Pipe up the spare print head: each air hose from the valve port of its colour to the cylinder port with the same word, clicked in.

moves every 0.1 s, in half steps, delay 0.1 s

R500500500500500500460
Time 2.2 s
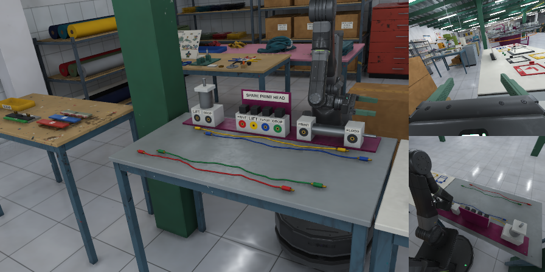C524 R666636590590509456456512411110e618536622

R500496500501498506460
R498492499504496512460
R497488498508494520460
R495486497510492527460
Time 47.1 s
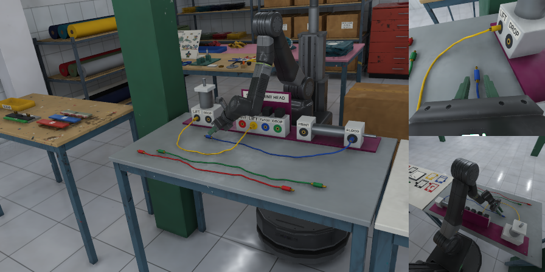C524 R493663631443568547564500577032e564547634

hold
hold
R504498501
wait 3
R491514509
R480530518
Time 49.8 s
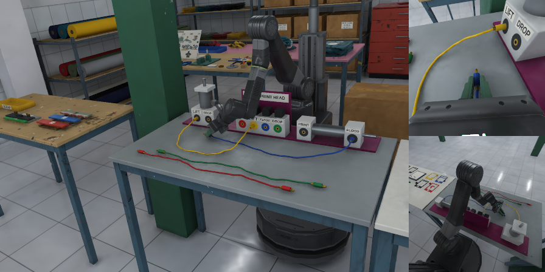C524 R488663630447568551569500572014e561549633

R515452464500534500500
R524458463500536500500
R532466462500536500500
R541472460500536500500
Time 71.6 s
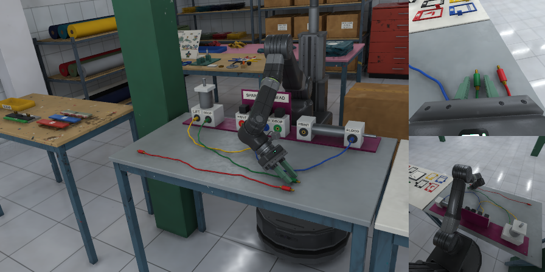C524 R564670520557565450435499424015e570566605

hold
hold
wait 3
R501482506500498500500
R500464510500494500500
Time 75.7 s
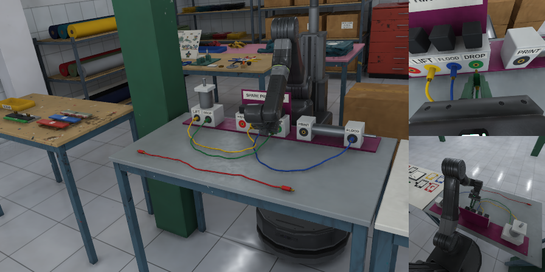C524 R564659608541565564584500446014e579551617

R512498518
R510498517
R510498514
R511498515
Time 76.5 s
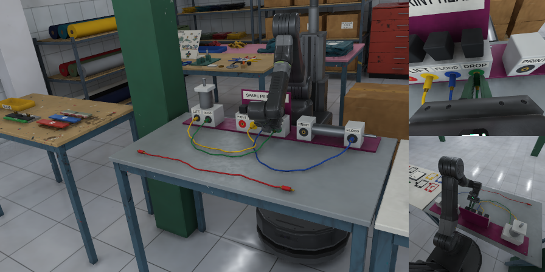C524 R566659612541566563584500446014e581548620

R519500528507500497500
R518500527508500496500
hold
hold
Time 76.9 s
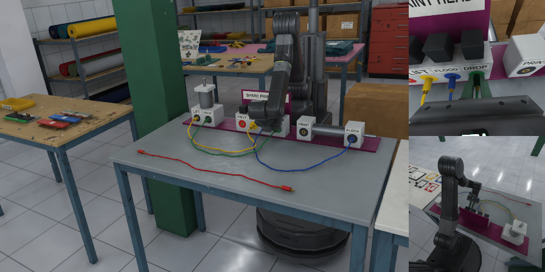C524 R567659612540566563584500446014e582547621

R507500510505500496500
R498500496504500498500
R495500494
R496500495501500498500
hold
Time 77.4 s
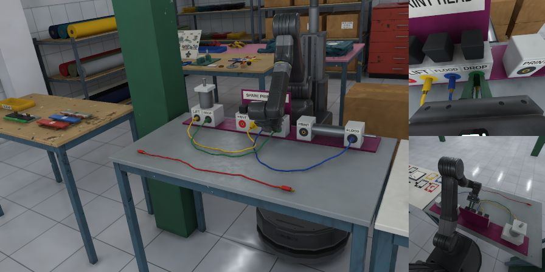C524 R567659612541565564584500446014e581549619

hold
R498500499
R502500501499500502518
hold
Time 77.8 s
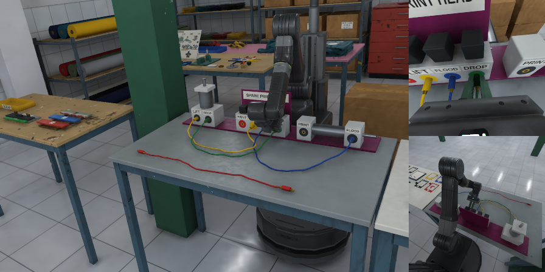C524 R567659612541565564584500446014e581549619

R502500501
hold
hold
hold
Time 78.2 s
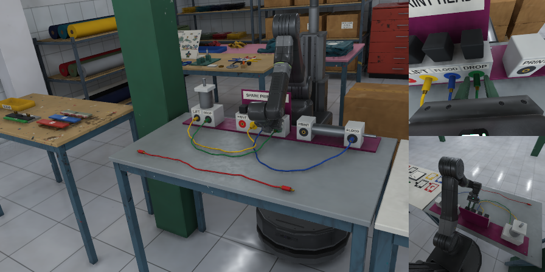C524 R567659612541565564584500446032e581549619

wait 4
R499498502
hold
R500500503
R500500503
hold
R500496500
R494484491
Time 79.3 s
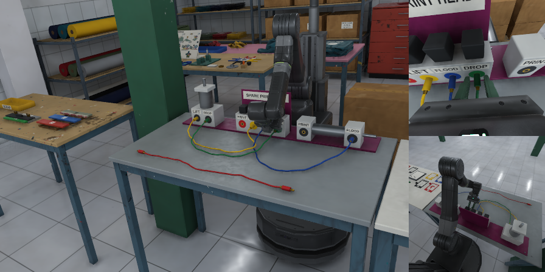C524 R567659612541565564584500446032e581549619

R487472476500504500500
R483464461500516500500
R481462450498530499500
R483462441497536500500
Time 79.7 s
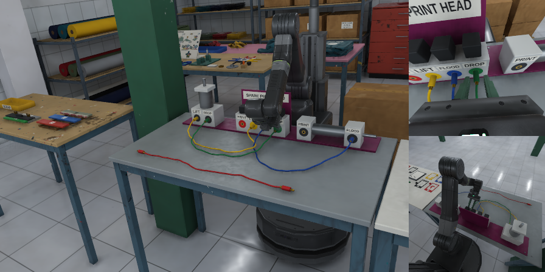C524 R563652604548566558577500436032e578549620

R482466436499536502500
R483472431500536500500
R482478426500536500500
R482484421499536502500
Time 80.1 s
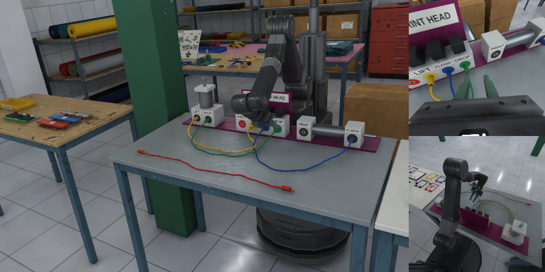C524 R560646591560566545560500420032e573552619

R482486418497536500500
R483490417498536499500
R483494417500536500500
R485498414499538502500
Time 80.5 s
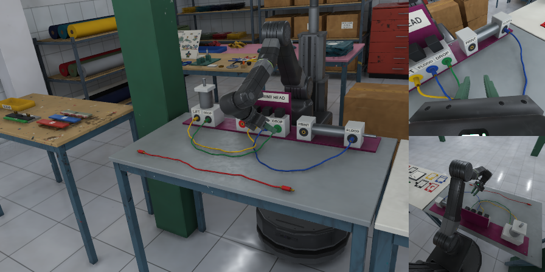C524 R555644570570567525533500406032e568557615

R485502414499538502500
R485506414499536502500
R485510414499536502500
R489512416499538502500
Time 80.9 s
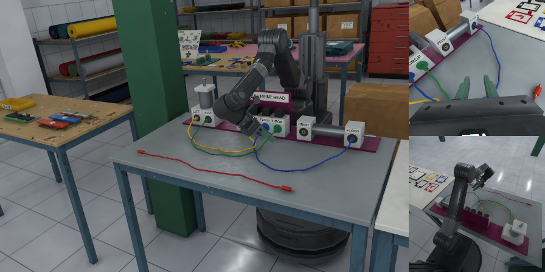C524 R552645551573568505506501400032e564563611

R490516417499538502500
R493520419499536502500
R494522422499536502500
R495524428499538502500
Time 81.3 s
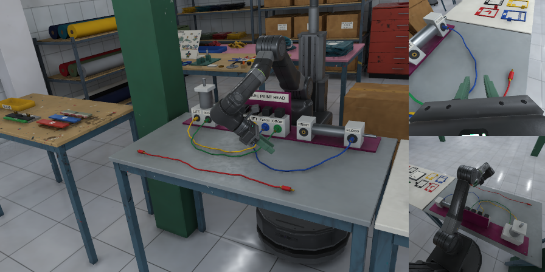C524 R550649533572568485479501402032e562569607

R496526433499538502500
R498530440499536502500
R502534445500536503500
R506536453500538503500
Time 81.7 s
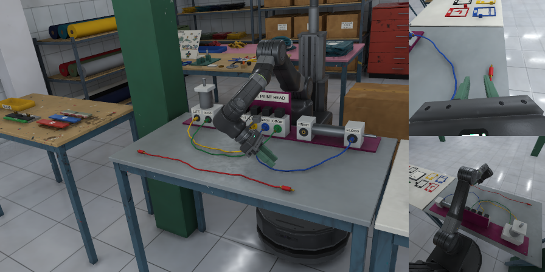C524 R549655520566569469456500410032e563571604

R508534461499536502500
R507530473499530502500
R508524481500524503500
R506512492500514503500
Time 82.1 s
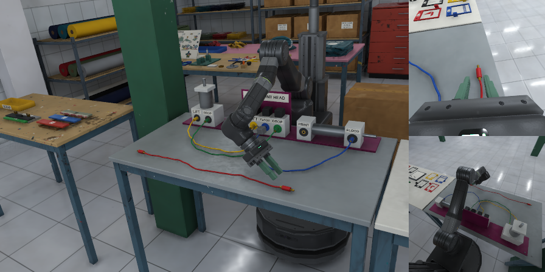C524 R551663512554570453434500425032e566571603

hold
hold
hold
R503502500497508498500
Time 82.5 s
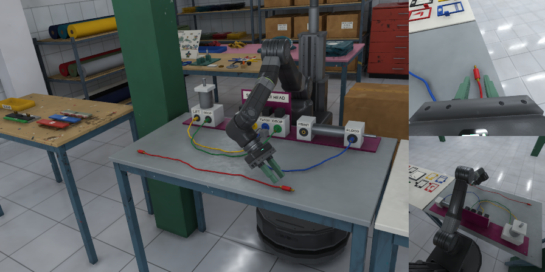C524 R551663511553570452433500426032e567570604

R507506497493514493500
R513514492493516493500
R518524486495514494500
R519524484497508498500
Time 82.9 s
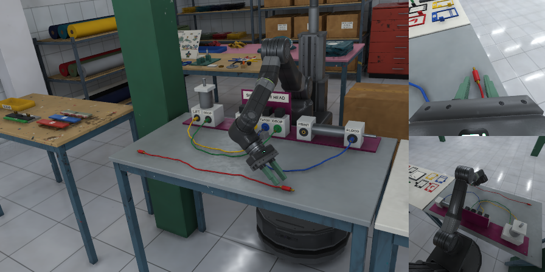C524 R554667509550565443425500434032e567570603

R512520486
R507510493
R504504498
R503500500
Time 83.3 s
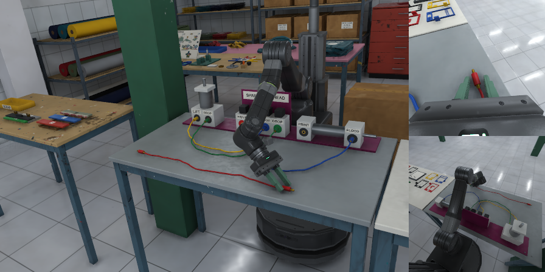C524 R555670507550565442424500435032e567572602

hold
R502500501500500500468
hold
R500498503
hold
